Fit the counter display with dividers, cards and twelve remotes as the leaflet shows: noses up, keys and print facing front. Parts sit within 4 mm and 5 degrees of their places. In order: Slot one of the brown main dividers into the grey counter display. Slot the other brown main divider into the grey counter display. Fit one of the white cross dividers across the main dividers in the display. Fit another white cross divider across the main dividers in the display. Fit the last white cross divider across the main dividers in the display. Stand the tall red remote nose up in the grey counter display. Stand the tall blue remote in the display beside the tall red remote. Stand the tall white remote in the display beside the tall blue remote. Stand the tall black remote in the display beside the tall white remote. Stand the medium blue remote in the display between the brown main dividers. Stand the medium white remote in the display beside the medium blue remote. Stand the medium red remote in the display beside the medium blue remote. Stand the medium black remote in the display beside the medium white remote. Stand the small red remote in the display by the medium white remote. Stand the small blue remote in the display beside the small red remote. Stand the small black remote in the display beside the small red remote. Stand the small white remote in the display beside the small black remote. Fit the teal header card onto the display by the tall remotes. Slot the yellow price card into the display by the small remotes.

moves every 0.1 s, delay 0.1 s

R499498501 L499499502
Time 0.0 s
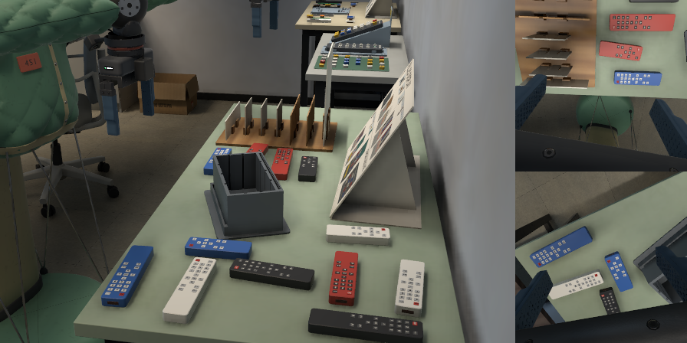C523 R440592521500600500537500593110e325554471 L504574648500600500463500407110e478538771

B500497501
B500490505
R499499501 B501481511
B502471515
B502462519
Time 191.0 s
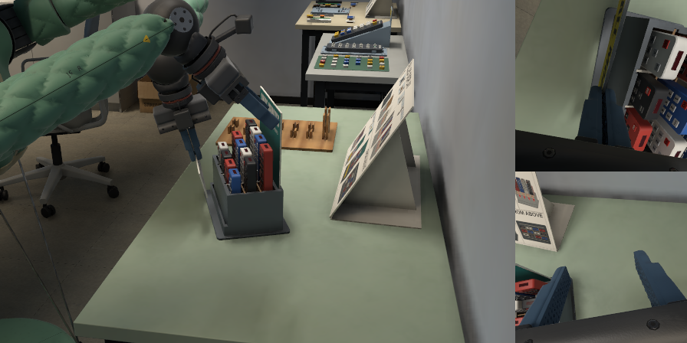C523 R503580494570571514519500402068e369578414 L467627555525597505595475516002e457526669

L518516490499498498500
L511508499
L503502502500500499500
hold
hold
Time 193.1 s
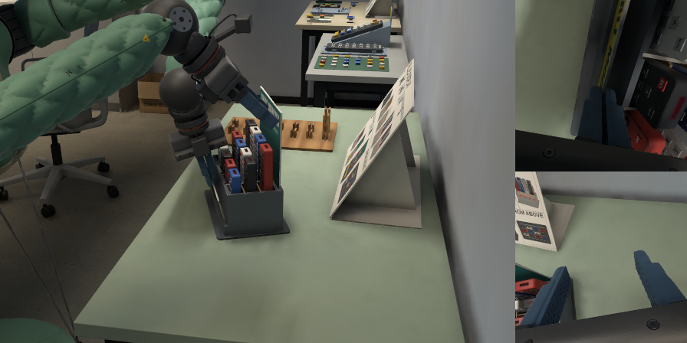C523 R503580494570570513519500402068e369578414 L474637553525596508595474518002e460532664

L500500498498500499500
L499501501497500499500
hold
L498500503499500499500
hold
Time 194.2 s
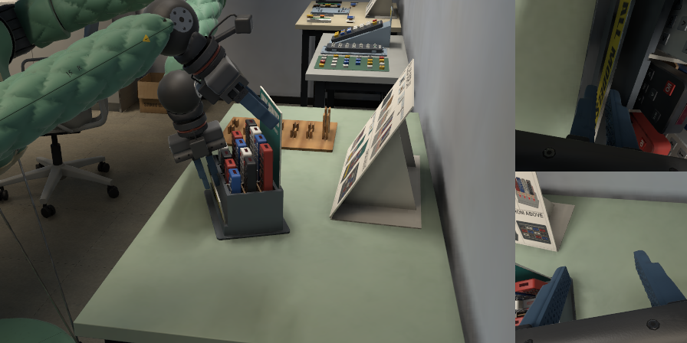C523 R503580494570570513519500402068e369578414 L474638552526596505595473518006e460533666

L499498501
L497492500
L495487499
L491489499
L489496499
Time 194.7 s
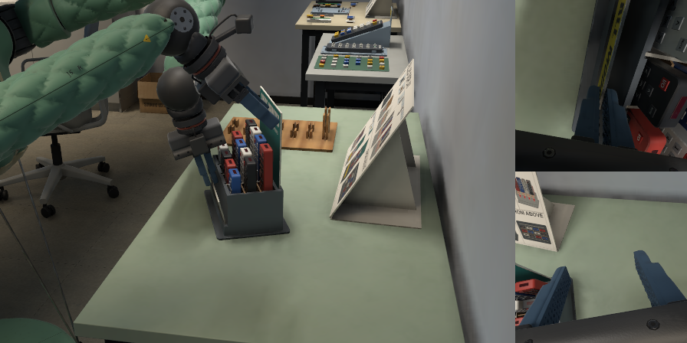C523 R503580494570570513519500402068e369578414 L473635552526596505595473518006e460531666

L490502499e501503492
L492506500
L497511501
L503515502
L507511503
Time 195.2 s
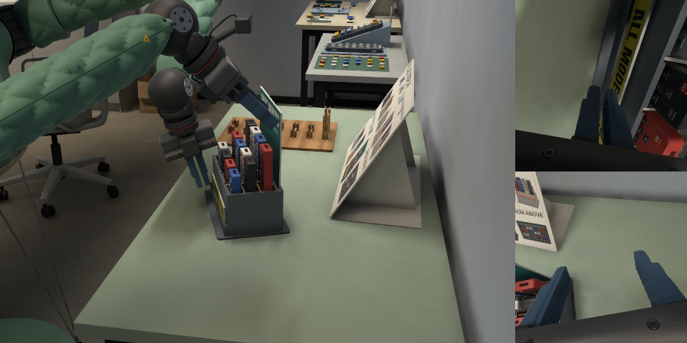C523 R503580494570570514519500402068e369579414 L470639552527596505595473518006e460533664

L509505503
L507502502
L503502502
hold
L500499501
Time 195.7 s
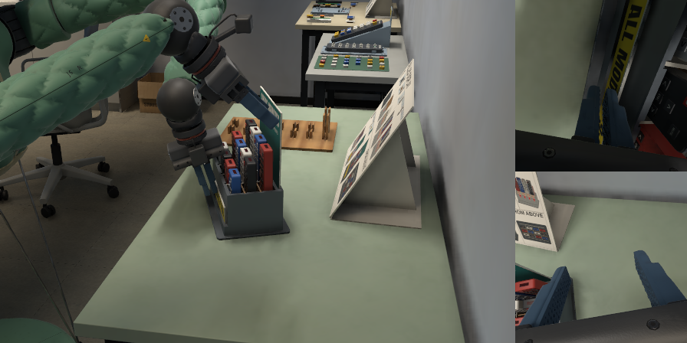C523 R503580494570570513519500402068e369579414 L473642552526596505595473518006e461535664

hold
hold
L494490500
L487480499
L480470497e496486496
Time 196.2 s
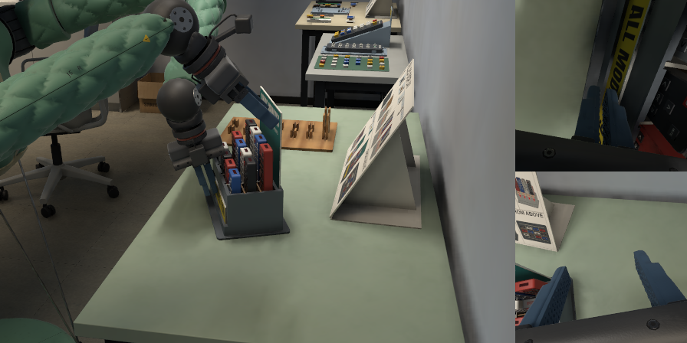C523 R503580494570571513519500402068e369579414 L472640552526596505595473518006e460533665

L475463496500500500540e494481496
L476462496500500500540e493481496
L477466497500500501540e494484497
L481471497500500501540
L487480499500500500540
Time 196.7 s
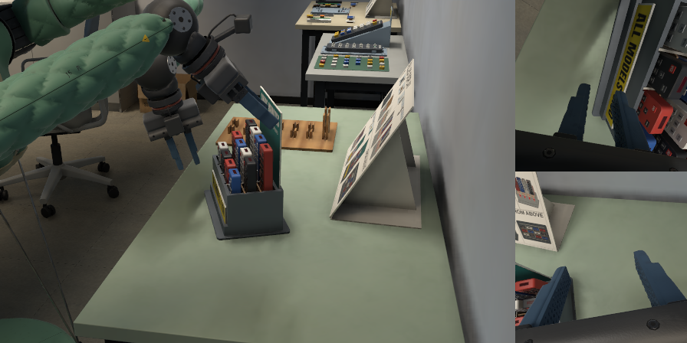C523 R503580494570570514519500402068e369578414 L460622550526596505595473518045e456521664

L493488500500500500527
hold
L499499501
hold
hold
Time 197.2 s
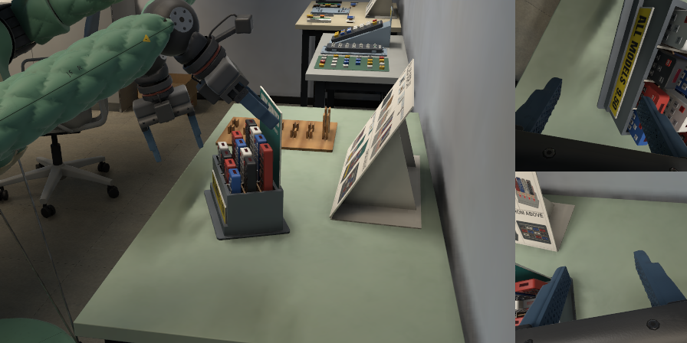C523 R503580494570571513519500402068e369578414 L458618549526596505595473518080e455520664

hold
hold
hold
L499498500
hold
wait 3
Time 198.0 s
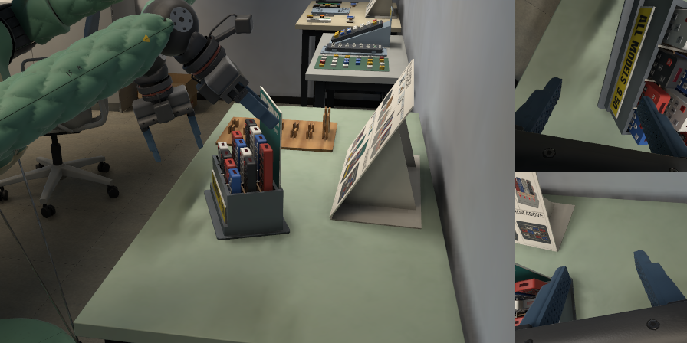C523 R503580494570570513519500402068e369578414 L458618549526596505595473518080e455520664

hold
hold
hold
hold
hold
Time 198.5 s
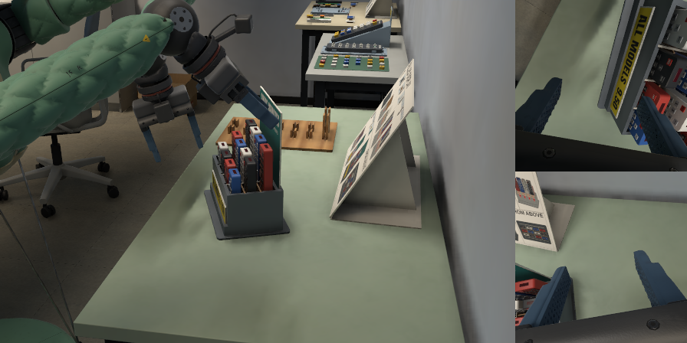C523 R503580494570570513519500402068e369578414 L458618549526596505595473518080e455520664

done
